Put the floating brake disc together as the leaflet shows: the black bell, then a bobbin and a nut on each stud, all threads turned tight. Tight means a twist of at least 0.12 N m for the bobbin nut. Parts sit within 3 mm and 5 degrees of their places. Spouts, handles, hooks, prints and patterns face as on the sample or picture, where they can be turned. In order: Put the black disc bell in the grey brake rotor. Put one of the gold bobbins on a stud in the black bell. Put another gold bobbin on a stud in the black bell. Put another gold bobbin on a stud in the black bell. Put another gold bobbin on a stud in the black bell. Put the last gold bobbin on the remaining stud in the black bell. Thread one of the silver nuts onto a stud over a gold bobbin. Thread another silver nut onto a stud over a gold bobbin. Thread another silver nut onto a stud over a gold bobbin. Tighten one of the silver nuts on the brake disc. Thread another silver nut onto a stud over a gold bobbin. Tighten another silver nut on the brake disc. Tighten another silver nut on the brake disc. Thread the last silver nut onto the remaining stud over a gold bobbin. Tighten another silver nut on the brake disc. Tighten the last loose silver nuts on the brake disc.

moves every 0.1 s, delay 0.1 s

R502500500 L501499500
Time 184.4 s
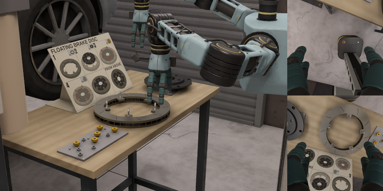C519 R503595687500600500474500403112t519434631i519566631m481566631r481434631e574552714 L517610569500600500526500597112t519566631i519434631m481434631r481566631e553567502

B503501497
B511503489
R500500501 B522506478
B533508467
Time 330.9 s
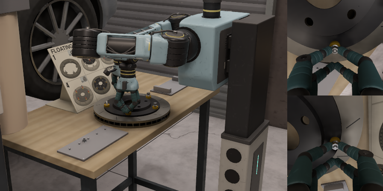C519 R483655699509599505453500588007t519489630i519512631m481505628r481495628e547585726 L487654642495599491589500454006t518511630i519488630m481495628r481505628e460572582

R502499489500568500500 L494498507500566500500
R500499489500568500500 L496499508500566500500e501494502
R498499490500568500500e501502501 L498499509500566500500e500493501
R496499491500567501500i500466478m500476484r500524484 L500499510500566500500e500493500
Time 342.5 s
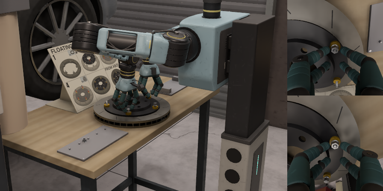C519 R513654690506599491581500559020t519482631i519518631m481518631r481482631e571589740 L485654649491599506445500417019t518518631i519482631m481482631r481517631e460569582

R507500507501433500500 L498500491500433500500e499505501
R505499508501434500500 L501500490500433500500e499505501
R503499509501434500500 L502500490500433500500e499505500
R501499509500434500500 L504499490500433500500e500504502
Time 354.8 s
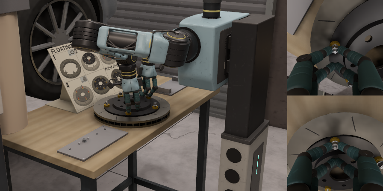C519 R507655691491599495542499409006t518489630i519511631m481506628r481496628e572594740 L494654647511599500494500600006t520511631i519488631m481495628r481505628e460567583

R500499507500558500500 L501499498500510501500t498481490i500530482m500521487r500479487
R501499505500543500500e498501499 Li500529483m500520488r500480488
R501499503500525500500e498500499 Lt499482491i500528483
Lr500481488
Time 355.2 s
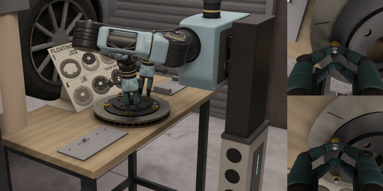C519 R506655694490599502477499403006t518489630i519511631m481506628r481496628e573595739 L494654646510599499506500600007t519511631i519488631m481495628r481505628e460567583

Lm500519488
R500499499501501500500
hold
hold
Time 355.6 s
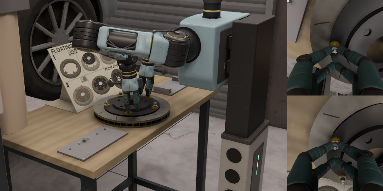C519 R506655695490599503471500404006t518489630i519511631m481506628r481496628e573595739 L494654646510599499506500600007t520511631i519488631m481495628r481505628e460567583

hold
hold
L500499498
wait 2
R501499499500499500500t501518491i499471483m500478486r500522486 Lt499487494i500522489m500515492r500486492
R501499499500496500500t500506497i500489495m500492496r500508496 L500499498500500500500t500495498i500508497m500505498r500495498
R500499497500488500500t500499500i500501500m500501500r500499500 Lt500501500i500499500m500499500r500501500
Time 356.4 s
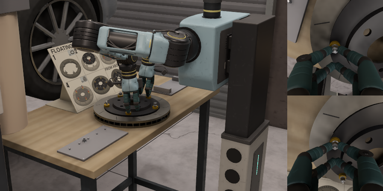C519 R506655695490599503472500404007t518489630i519511631m481506628r481496628e573595739 L494654646510599499506500600007t520511631i519488631m481495628r481506628e460567583

R500499496500478500500t500497500i500503500m500503500r500497500 L500498498t500503500i500496500m500497500r500503500
R501499494500462500500t500497500i500504500m500504500r500496500 L500493499t500504500i500495500m500495500r500505500
R502499492501447500500 L500487498501497500500t499507499i500491499m500490501r500509501
R504499490501438500500 L496479496501488500500t499507500i500494500m500489502r500510502
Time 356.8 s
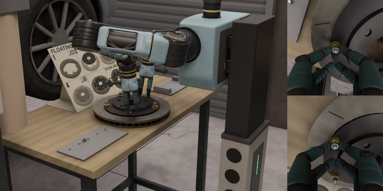C519 R506655693490599499505500400014t518485630i519515631m481509628r481493628e573594740 L494653646510599499505500600015t520515631i519484631m481491628r481509628e460566582

R505499491501434500500 L492475492500476500500t499504500m500491502r500509502e502487479
R506500491500433500500 L485478487500461500500m500494502e503488470
R508500493500433500500m500501500r500498500 L479486483500448500500r500504501e504493465
R509499495500433500500t500499500i500501500m500504501r500495501 L474494479500440499500e506499463
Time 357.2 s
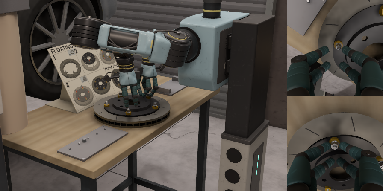C519 R508655690493599492576500435016t518484630i519516631m481511629r481491628e572592740 L490645643510599504471499596025t519521631i519479631m481481631r481519630e461563572

R510499497500433500500m500504502r500494502 L471498477500437499500e507503461
R510500499500433500500 L470499476499436500500m500499500e508504463
R510500501500434500500m500502501 L469499475499436500500e509505465
R510500502501433500500t500499501m500502501r500498501 L469500473499435500500e511512464
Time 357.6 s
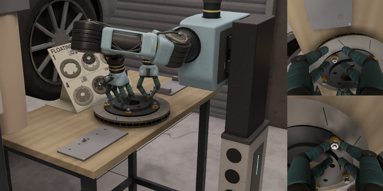C519 R511655689501599489599500513017t518484630i519517631m481515630r481486630e571590740 L479644635505599510412500548025t519521631i519479631m481480631r481520631e464564557

R509499504500433500500m500502501r500497501 L468500471500435500500e513515464
R508499506500433500500m500502501 L468500469500435500500
R507500508500433500500i500501500m500502500 L468499468499436500500
R505500509500433500500e494490499 L469500466499436500500
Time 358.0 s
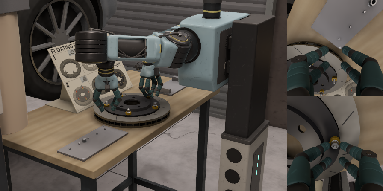C519 R514655691509599494557500582019t518482631i519517631m481516631r481484631e570588740 L467644625498599511405501469025t519521631i519479631m481480631r481520631e469569544

R503500509500433500500m500501500e494490499 L470500465499435501500
R501500509500434500500r500499500 L471500463499435501500
R499500509500434500500 L473501462499435500500
R497499509500433501500 L475507462499436500500
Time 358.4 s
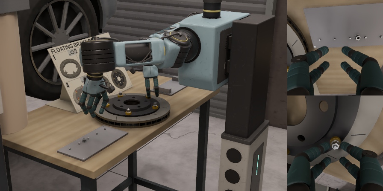C519 R515655694511599502478500598019t518482631i519518631m481517631r481483631e568585740 L455644612491599505456501410025t519521631i519479631m481480631r481520631e475573535

R496499508500433501500 L477516463499438500500
R494500507501433500500 L482527468499447501500
R493500505501433500500 L487534475499458501500
R492500503501433500500 L493531485500474501500
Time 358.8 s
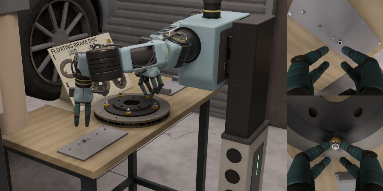C519 R513655697505599509413500550019t518482631i519518631m481518631r481482631e568583740 L447651599490600497527500404025t519521631i519479631m481480631r481520631e478576532

R492499501500435500500 L497522492500487501500
R493499500500445500500 L501511497
R496499499500459500500 L502504500
R498500499500476500500 L502500501500500500500
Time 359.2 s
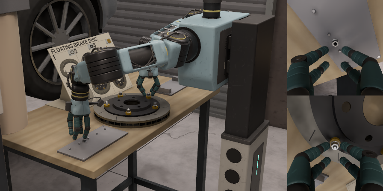C519 R510655697498599510403500477019t518482631i519518631m481518631r481482631e568582740 L445659596490599496543500410025t519521631i519479631m481480631r481520631e477577532

hold
L501499500
hold
hold
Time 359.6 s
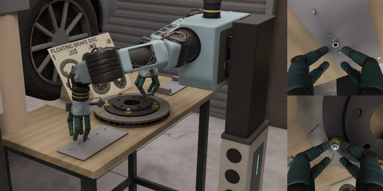C519 R509655697496599510407500463019t518482631i519518631m481518631r481482631e568582740 L445659597491599496543500410025t519521631i519479631m481480631r481520631e477577532

hold
hold
R502499501 L502499501
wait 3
L503502500500494500500m500501500
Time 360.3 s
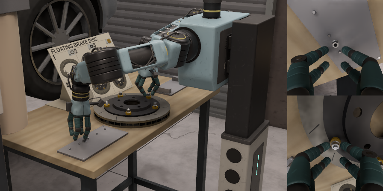C519 R509655697496599510407500463019t518482631i519518631m481518631r481482631e568582740 L446659597491599496543500410025t519521631i519479631m481480631r481520631e477577532

R501500500 L504505499500489500500t500494498i500509497m500510497r500491497
L504507499500490500500t500498500i500502500m500502500r500498500
L502508499t500492498i500513496m500513496r500487496
L501508500t500502501i500498501m500498501r500502501
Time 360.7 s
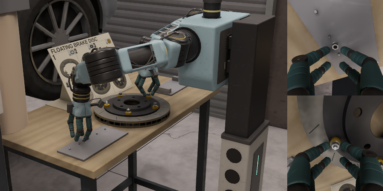C519 R509655697496599510407500463019t518482631i519518631m481518631r481482631e568582740 L447661596491599495552500415018t519517630i519483630m481484630r481516630e476578533

L501507500t500501501m500497501
Lr500506502
L502502500
hold
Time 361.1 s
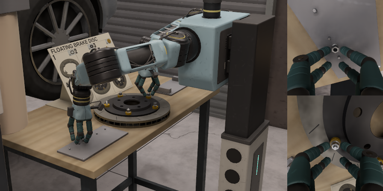C519 R509655697496599510407500463019t518482631i519518631m481518631r481482631e568582740 L446664596491599495553500415019t519518631i519482630m481483631r481517630e476578534

hold
L501499500
Rt500505500i500495500m500495500r500505500 Lt500495500i500504500m500505500r500496500
L501499500500499500500
R501499500500501500500t500505500m500495500 L501500500500498500500t500495500
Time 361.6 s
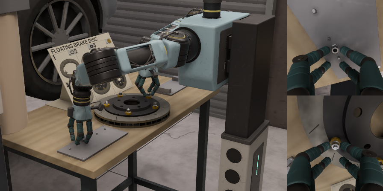C519 R509655697496599510407500463013t518486631i519515631m481515631r481485631e568582740 L447664596491599495553500415014t519515631i519484631m481485631r481516631e476578534

R501499501500503500500t500504500i500495500m500495500r500505500 Lt500495500i500504500m500505500r500496500
R502499501500507500500t500506497i500490496m500491496r500509496 L501499500500500501500i500504500r500496500
R503499501500515501500t500518491i500473486m500475486r500525486e500499500 Lt500499500i500501500m500501500r500499500
R505500501500526501500t500526484i500462473m500465475r500535475 Lt500489495i500518492m500517492r500484493e501502501
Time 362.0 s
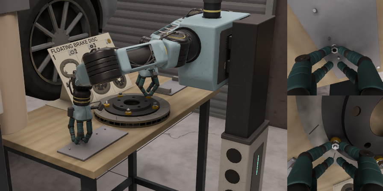C519 R509655698497599510404500471008t518489631i519513631m481506628r481494628e568582740 L447664596491599494554500416010t519512632i519485631m481489631r481512631e476578534

R507499500500543500500t500523487i500465477m500473481r500527481 L501500500500501500500t500479488i500532481m500530481r500471482
R509499499500557500500t500522488i500467479m500475483r500525484 L501499500t500478486i500534478m500530479r500470480
R510499498499566500500t500523487i500466477m500474481r500526482e499504499 L501493500t500479489i500532481m500524484r500475484
R510499496499570500500 L502486502500498500500t500481490i500531482m500523485r500476485
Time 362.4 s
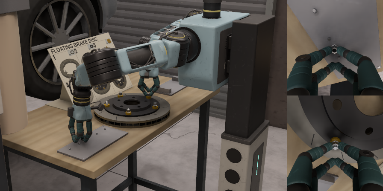C519 R512655697503599510406500533007t518489630i519512631m481505628r481495628e568583740 L446663597491599495553500415006t519510629i519487631m481496628r481506628e476578533

R509499494500571500500m500474482 L505473511500489500500t500479489i500534478m500526482r500474482
R508499493500571500500 L509462523500478500500t500478488i500535477r500473481
R506499492500571500500 L515458541500462500500i500535478r500473482
R504499491499571500500 L521460556500449500500
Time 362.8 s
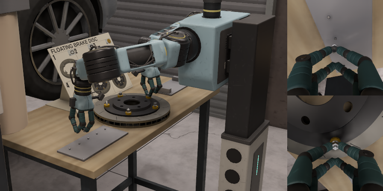C519 R515655695510599504466500594007t518489630i519512631m481505628r481495628e568586740 L449652604493599493572500431006t519510630i519487630m481496628r481506628e473576537

R502499491499571500500 L526472567500440500500
R500499491499571500500e504505501 L528483572500435500500e468486569
R498499491500571500500e504505501 L530493575500434500500e474490574
R496499492500571500500e504504501 L530497577501434500500t500479489i500534478r500474483e482494575
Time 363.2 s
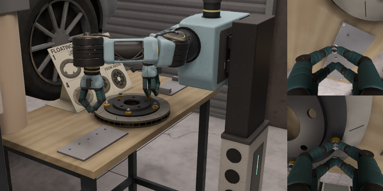C519 R514655691509599495551500586007t518489630i519512631m481505628r481495628e570588740 L458644628500599489600501500006t519510630i519487631m481496628r481506628e462571560

R494499494500571501500 L529499579501434500500e489501573
R493499495500571501500 L527499578501436500500e497501572
R492499497500571500500 L524501569501444500500
R492499499499571500500 L519503555502456500500
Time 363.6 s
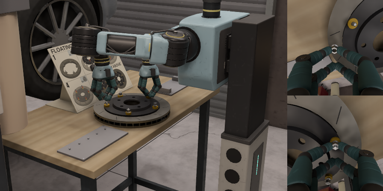C519 R511655689502599490599500516007t518489630i519512631m481505628r481495628e571590740 L468644655507599491571501570006t519510630i519487630m481496628r481506628e460571586

R492499501499571500500 L512506535502472500500
R493499503500571500500 L506509517502485501500
R493499505500571500500e502504499 L502508506
R495499506500569500500e501503499 L501504501
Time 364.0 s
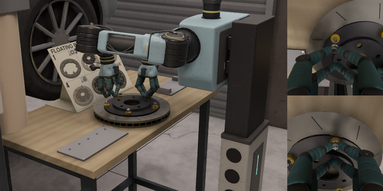C519 R508655690493599492575500434007t518489630i519512631m481505628r481495628e573593740 L471646665509599494550500586006t519510630i519487630m481496628r481506628e461572594

R497499507500563500500e500502499
R498499506500554500500
R499499505500543500500
R500499504500533500500
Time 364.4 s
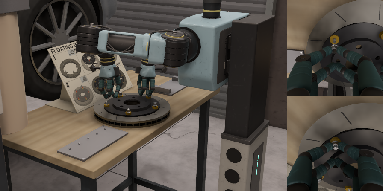C519 R506655693490599498515500401007t518489630i519512631m481505628r481495628e573594740 L471647665509599495550500586006t519510630i519487630m481496628r481506628e461572594

R501499503500524500500
R501499502500517500500t501522488i499465477
R501499500500510500500 Lt499480490m500525483
hold
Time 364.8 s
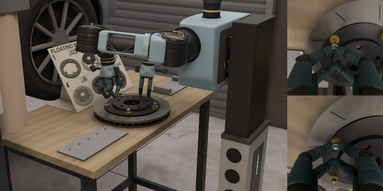C519 R506655694490599500491499400007t517489630i519512631m481505628r481495628e573595740 L471647665509600495550500586006t519510630i519487630m481496628r481506628e461572594

hold
hold
Rt502522488i499465476 Li500533479r500475484
Ri499465476
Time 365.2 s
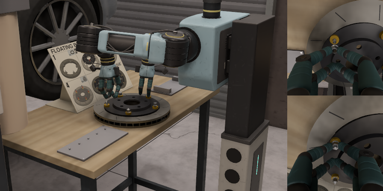C519 R506655694490599500490499400007t517489630i519512631m481505628r481495628e573595739 L471647665509600495550500586006t518510630i519488630m481496628r481506628e461572594

Ri499465476 L500500498t501480490m500524484r500476484
R500499498i499465476
Ri499465476
Ri498465476
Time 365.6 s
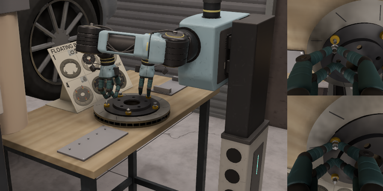C519 R506655694490599500490499400007t518489630i519512631m481505628r481495628e573595739 L471647665509600495550500586006t519510630i519488630m481496628r481506628e461572593

Rt501523488i498465476r500527482
Ri498465475m500473481 Lt499481491i500532480m500523485r500476485
Ri498465475
Ri498465476r500526482 L499501499
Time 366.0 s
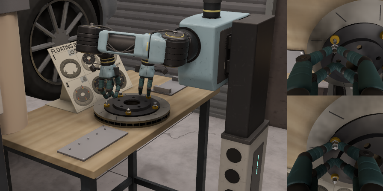C519 R506655694490599501490500400007t518489630i519512630m481505628r481495628e573595739 L471647665509600495550500586006t518510630i519488630m481496628r481506628e461572593

Ri498466477m500474482 L497504501i500531480r500477485
Rt501522488i498466477 L497507501
Ri498466477 L498508501i500530481m500522486r500478486
Ri498466478m500475483r500525483 L499507499
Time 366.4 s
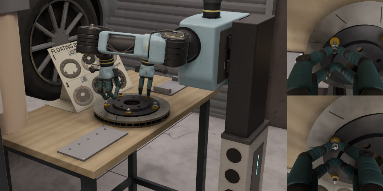C519 R506655694490599501490500400007t518489630i519512630m481505628r481495628e573595739 L470649665509599495550500586006t518511630i519488630m481496628r481506628e461574594

Ri498466478 L500506499
Ri498466477 L501505499t501482491i500529482r500478487
Ri498466477 L501506499
Ri498466477 L501506499
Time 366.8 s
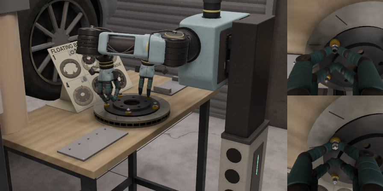C519 R506655694490599501490500400007t518489630i519512630m481505628r481495628e573595739 L470651666509599495550500586006t519511630i519488630m481496628r481506628e461575595

Ri498466477 L501506499
Ri498466477 L501504499
Ri498466477
Ri498466477 L501501499
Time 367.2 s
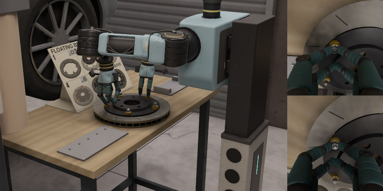C519 R506655694490599501490500400007t518489630i519512630m481505628r481495628e573595739 L470653666508600495550500586006t519511630i519488630m481496628r481506628e461576595

Ri498466477
Ri498466477
Ri498466477
Rt501512495i499481491m500486493r500514493 L500500497500507500500
Rt500501500i500501500m500499500r500499500 L498500495500521500500
Rt500498500i500502500m500502500r500498500 L496500494500537500500
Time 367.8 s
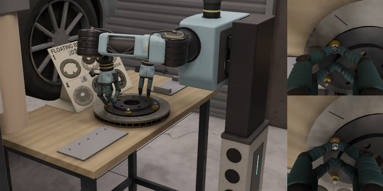C519 R506655694490599500490499400008t518488631i519512631m481506628r481494628e573595739 L470653665508600494558500581006t519511630i519488630m481496628r481506628e461576595

Rt500496500i500504500m500504500r500496500 L494500493500551500500e500501503
R501496499t500496500i500504500m500504500r500496500e499498500 L492500494500560500500e501498504
R501490499501499500500m500503500r500497500 L491500495500564500500t499481491i500530482r500477486e501497505
R501483497501493500500i500502500m500503500r500497500 L491500497500566500500
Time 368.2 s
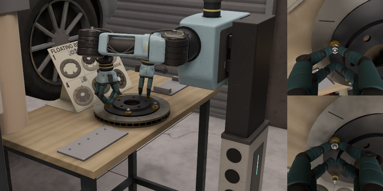C519 R506654694490599501490500400017t518484631i519517631m481509629r481490629e573594739 L467653663503600491597500525006t519511630i519488630m481496628r481506628e462575595

R501475493500482500500t500499500i500501500m500505501r500495501 L490500499500566501500
R502476487500467500500t501499500i500501500m500507502r500494502 L491500501500566501500
R504482482500452500500t501499500r500494502 L491500503500566501500e500499501
R506490479501442500500t501499500m500505502 L492500504499566500500e501497503
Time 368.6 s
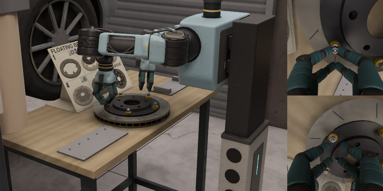C519 R507646690490599497526500403019t518483631i519518631m481515630r481485630e571591740 L463653664494600492584501446006t518511631i519488630m481496628r481506628e461575595

R508496478501437500500r500497501 L494500506499566500500e500498500
R510499479500435500500 L496500507500566500500e500500499
R511499480500434500500 L497500508500566500500e500499499
R512500481500434500500m500501500 L499500508500566501500i500529483r500478487e500499499
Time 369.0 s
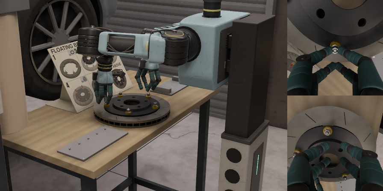C519 R510645682495599491587500451020t519482631i519518631m481518631r481482631e569589739 L461653667491600498518500402006t518511631i519488630m481496628r481506628e461575595

R513499483500434500500 L501500508500565501500
R513500486500434500500 L503500508500565500500
R513500488500435500500 L505500507500566500500
R512500489501435500500e488493495 L507500506500566500500t500482491i500529483m500521487e500502498
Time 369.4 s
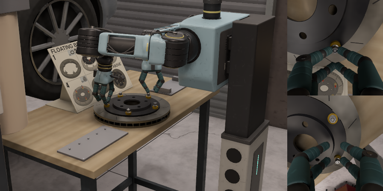C519 R515645677503599490595500530020t519482631i519518631m481518631r481482631e565589738 L462653670492600506441500419006t518511631i519488630m481496628r481506628e461575594

R511500491501434500500 L508500505500566500500r500479487e500500500
R510499492500434500500 L509500503500566500500i500528483
R509499494500434500500 L510500501501566500500
R507499495500434500500 L510500499501566500500
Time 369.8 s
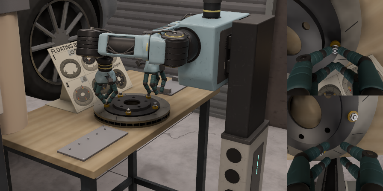C519 R518645674509599495543500590020t519482631i519518631m481518631r481482631e561587736 L465653672499600510401500488006t518511631i519488630m481496628r481506628e461576593

R505500495500434500500 L510500497500566500500e500505501
R503500495501434500500 L510500496500566500500e500502502
R501500495501434500500 L509500494500566500500e500501503
R500499494500434500500 L507500493500560500500
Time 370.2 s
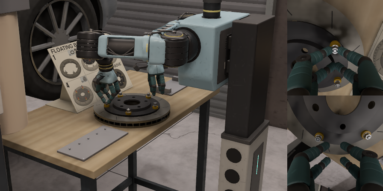C519 R519645673509599504463500593020t519482631i519518631m481518631r481482631e557585734 L469653671507600507424500565006t518511631i519488630m481496628r481506628e461577593

R498499493500434500500 L506500493500549500500
R496499492500435500500 L504500494500533500500
R495500490501435500500 L502500496500517500500
R495500488501436500500
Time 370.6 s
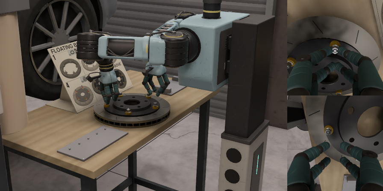C519 R518645671504599510407500536020t519482631i519518631m481518631r481482631e553583731 L470653669509599504462500592006t518511631i519488630m481496628r481506628e461578593

R495499487500439500500 Lt501481491i499529483m500522486r500478486
R496500488500449500500
R497501491500463500500
R499507494500477500500
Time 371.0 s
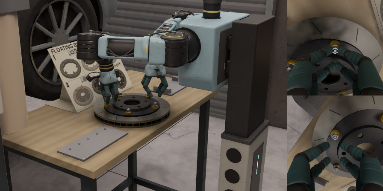C519 R516645667497599510404500472020t519482631i519518631m481518631r481482631e550581729 L470653669509600503463500593006t519511631i519489630m481496628r481506628e461578594

R500516497
R500521498
R501521499
R501515499
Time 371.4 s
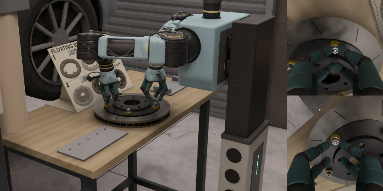C519 R515652666496599509407500463020t519482631i519518631m481518631r481482631e550584729 L470653669509600503463500593006t519511631i519489630m481496628r481506628e461578594

hold
R501503499
hold
Li499528483m500521487r500479487
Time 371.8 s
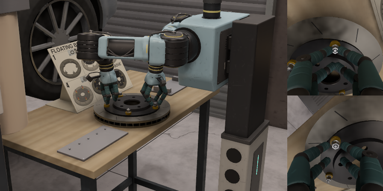C519 R516654666496599509407500463020t519482631i519518631m481518631r481482631e550585729 L470653669509600503463500593006t519511631i519489630m481496628r481506628e461578594

hold
R500499499t500505500i500495500m500495500r500504500 Lt500490496i499515493m500511494r500489494
R500499499500501500500 L500500498501498500500t500501500i500501500m500501500r500499500
R500499499500503500500t500505500m500495500r500504500 L500500499501492500500t500502500i500498500m500498500r500502500
R501499499500505500500t500505500i500495500m500495500r500504500 L499500501500483500500t500504500i500496500m500496500r500504500
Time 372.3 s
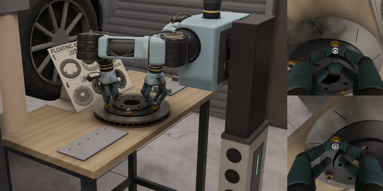C519 R515654666496599509406500465012t519486631i519514631m481514631r481485631e550585729 L470653669509599504460500592010t519514631i519487630m481494629r481507629e461578593

R502500499500510500500t500502500m500496500r500504500 L498500503500469500500i500496500
R503500500500519500500t500506498i500491497m500491497r500508497 L496499505500453500500e500497501
R506500500500533500500t500518491i500474486m500476486r500524487 L494499505500441500500i500500499e500495500
R508500500500548500500t500527484i500463474m500465475r500534476 L493499504500435500500t500501500i500500501m500495501r500504501e499495501
